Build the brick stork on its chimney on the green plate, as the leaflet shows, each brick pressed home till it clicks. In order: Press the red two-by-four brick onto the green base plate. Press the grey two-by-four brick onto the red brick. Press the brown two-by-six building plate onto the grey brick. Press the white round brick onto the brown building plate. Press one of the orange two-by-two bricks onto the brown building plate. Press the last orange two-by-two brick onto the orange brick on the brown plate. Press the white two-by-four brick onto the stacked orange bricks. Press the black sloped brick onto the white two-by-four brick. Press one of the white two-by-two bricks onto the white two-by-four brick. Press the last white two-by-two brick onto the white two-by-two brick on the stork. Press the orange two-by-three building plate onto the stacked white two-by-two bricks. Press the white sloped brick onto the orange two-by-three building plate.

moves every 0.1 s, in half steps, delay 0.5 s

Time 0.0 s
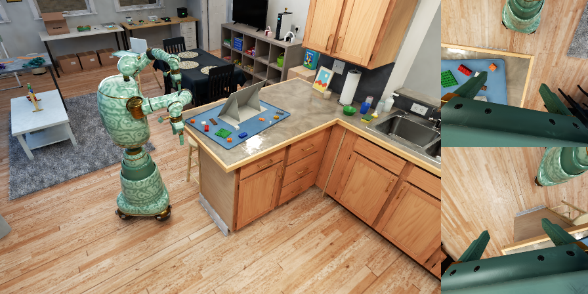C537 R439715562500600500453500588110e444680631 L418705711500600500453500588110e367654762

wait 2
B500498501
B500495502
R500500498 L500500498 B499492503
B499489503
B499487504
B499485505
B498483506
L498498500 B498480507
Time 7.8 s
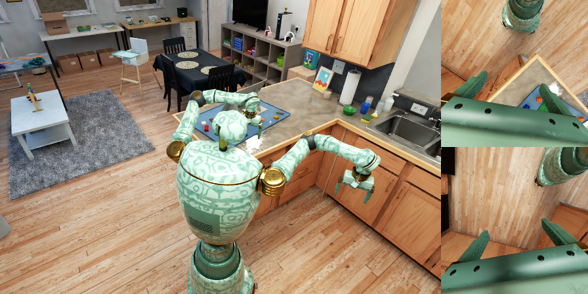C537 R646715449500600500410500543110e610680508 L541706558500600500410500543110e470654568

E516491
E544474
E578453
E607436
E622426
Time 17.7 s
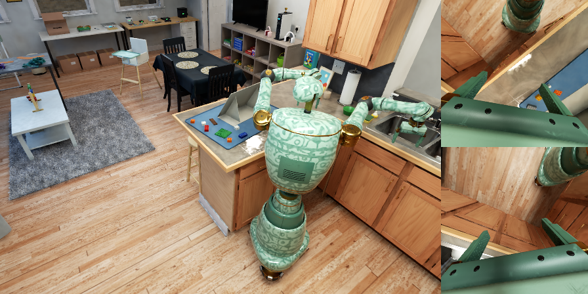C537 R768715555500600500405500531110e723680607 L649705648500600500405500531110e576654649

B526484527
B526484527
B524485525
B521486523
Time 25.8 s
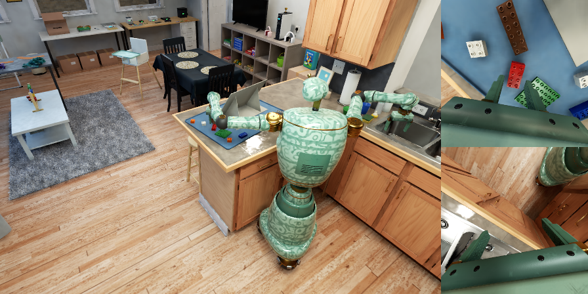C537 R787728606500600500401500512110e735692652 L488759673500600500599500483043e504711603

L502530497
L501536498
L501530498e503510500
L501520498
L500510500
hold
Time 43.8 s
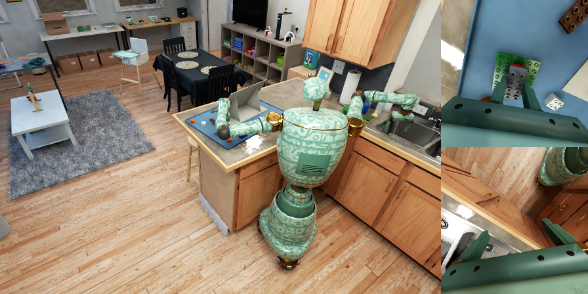C537 R787728605500600500401500512110e735692652 L505762655500600499558500581031e506720585

hold
hold
L500500497498500499519
hold
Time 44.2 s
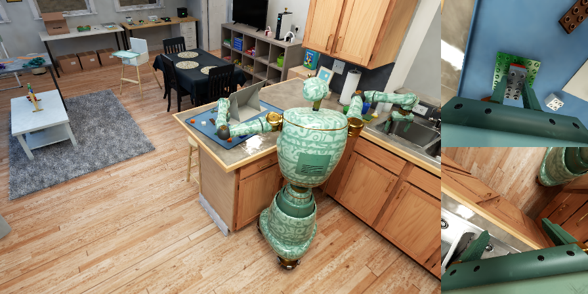C537 R787728606500600500401500512110e736692652 L505762655500600499559500581031e506720585

L500498500500500500500
hold
L500496500
L501480498
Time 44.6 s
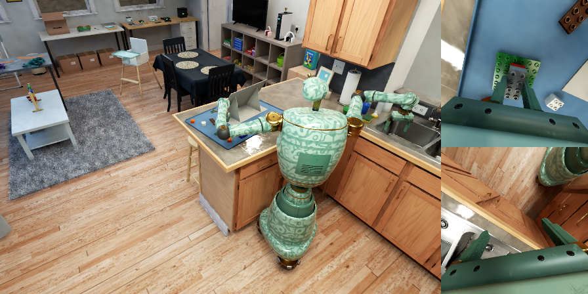C537 R787728606500600500401500512110e736691652 L505763655500600499559501581048e506720585

L499462502
L494452518500508500500
L483452539500518500500
L469470570500528500500
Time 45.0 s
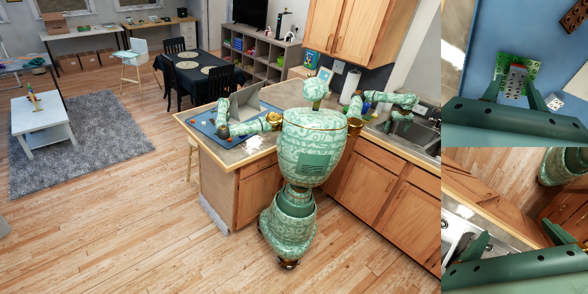C537 R787728606500600500401500512110e736691652 L505762655500600499559501581050e506719585

L459490597500536500500
L452510612502538501500
L450520615502538501500
L452524609502538501500
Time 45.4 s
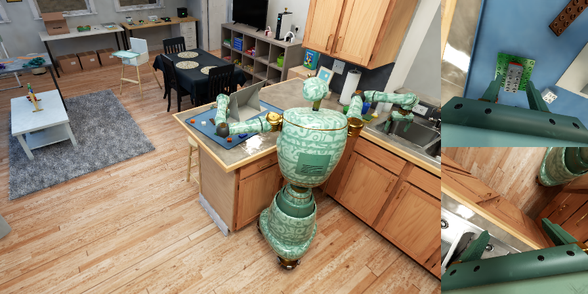C537 R787728606500600500401500512110e735691652 L502752661500600499566500576050e505715590

L456524600503534502500
L466520577503522502500
L477512550e524488558
L486504525
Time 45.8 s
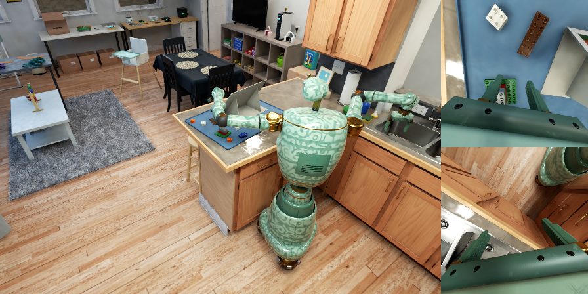C537 R787728606500600500401500512110e735691652 L493754682501600498582500557050e505708612

hold
L498500499502500501500
hold
hold
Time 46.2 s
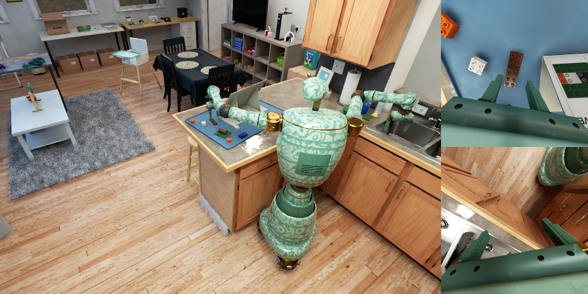C537 R787728606500600500401500512110e736691652 L486758698501600499590500543050e511705631

hold
hold
L499506494
L498514489
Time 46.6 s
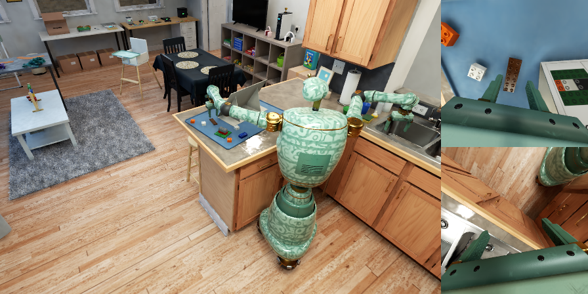C537 R787728606500600500401500512110e736691652 L486758699500600500590500543050e512704632

L498526486499500502500
L498532489
L499536492
L501532496
L501524498
L500518500
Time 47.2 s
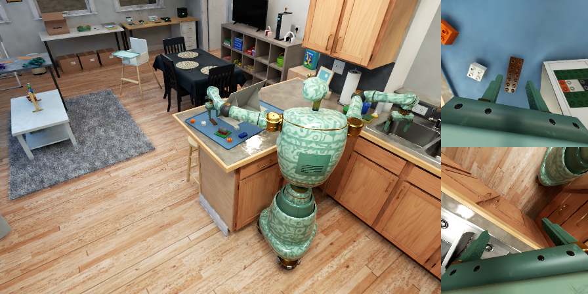C537 R787728606500600500401500512110e735691652 L485761698499600500590501543050e511706630

hold
hold
hold
hold
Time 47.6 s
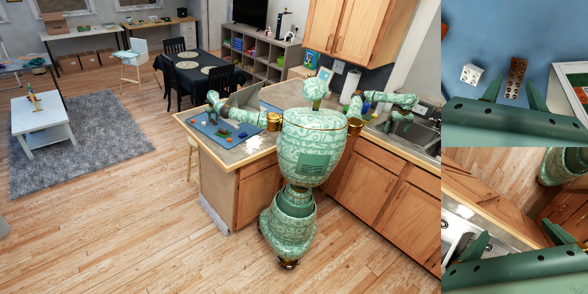C537 R787728606500600500401500512110e736691652 L485768697499600499590501543050e510707629

L501500498500500500460
L501500498500500500460
L498498499500500500462
L498498499
L500490500
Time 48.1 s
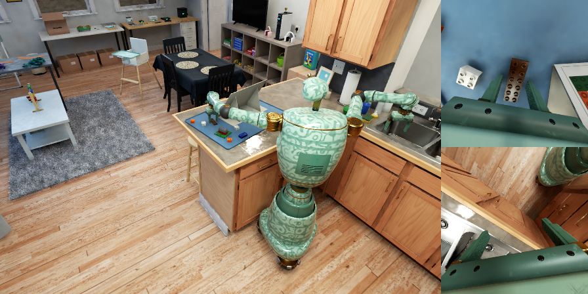C537 R787728606500600500401500512110e736691652 L485769697499600499590501543050e510708630

L501476498
L504460491500498500500
L511448478500494500500
L523446457500486500500
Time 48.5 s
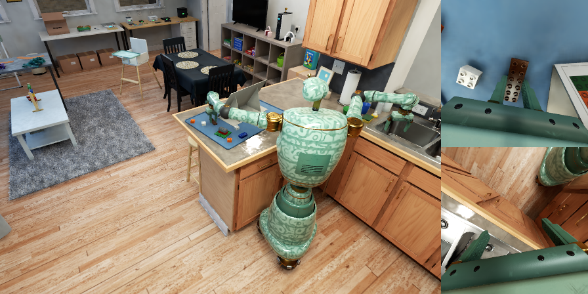C537 R787728606500600500401500512110e735691652 L485769697499600499590501543031e510708630

L535452434500476500500
L544460416500468500500
L550470405498466499500
L552478402498466496500
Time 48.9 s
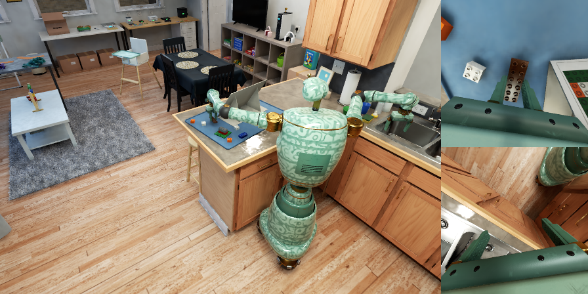C537 R787728606500600500401500512110e735691652 L486762695499600500590501545031e509706626

L552484402498466496500e495528411
L548492411500470497500e501528420
L540500427498474499500
L528510451498480499500
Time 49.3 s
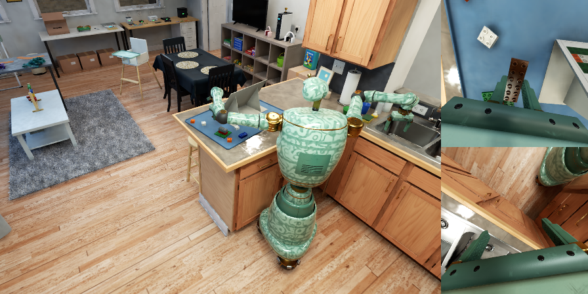C537 R787728606500600500401500512110e735691652 L497752676498600500576501565031e504709608

L515522474
L506522489
hold
L501502498
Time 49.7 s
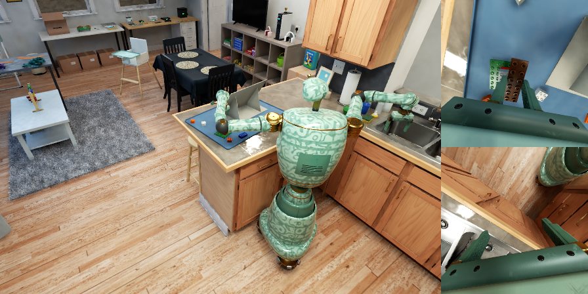C537 R787728606500600500401500512110e736691652 L505751660499600501563500578031e505714590

hold
hold
hold
hold
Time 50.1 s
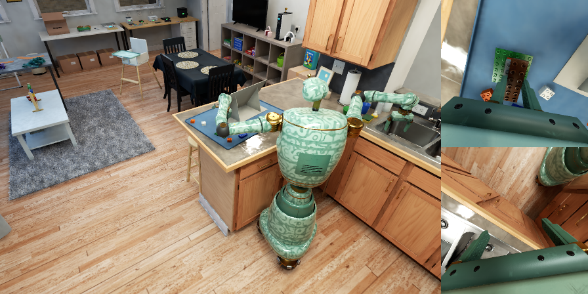C537 R787728606500600500401500512110e736692652 L507755657500600500559500581031e505716587

hold
L494502498
L489504494
L488506493
L488506493
L494508495498500499500
L498508499
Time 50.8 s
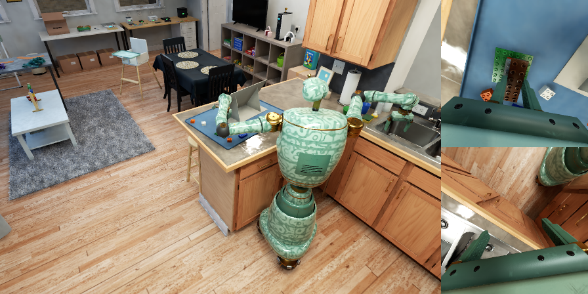C537 R787728606500600500401500512110e736692652 L507755657500600500559500580031e505716587

L498506499
L498502496
L501500498
L506500502
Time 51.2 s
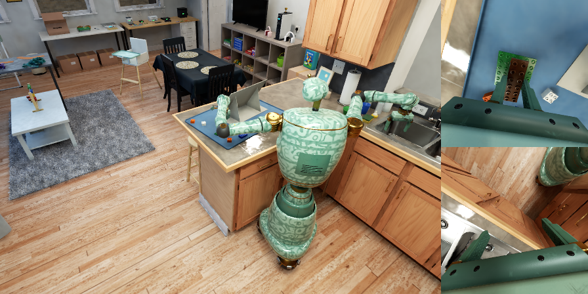C537 R787728606500600500401500512110e736692652 L505757655500600499559500581031e505716585

L502502504
L496502502
L497502498
L501500496
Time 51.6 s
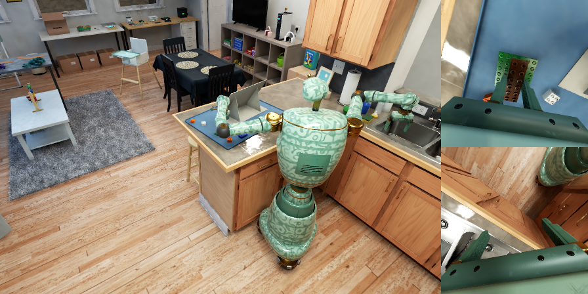C537 R787728606500600500401500512110e736692652 L505757655500600499559500581031e506716585

L501500498
L500502503
hold
L498504499
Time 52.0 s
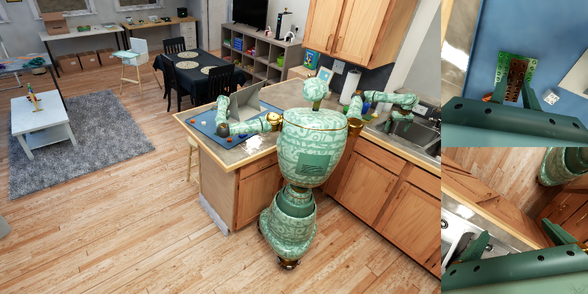C537 R787728606500600500401500512110e736692652 L505757656500600499559500580031e505716585

L498514499
L498522499
L498526499
L498526499
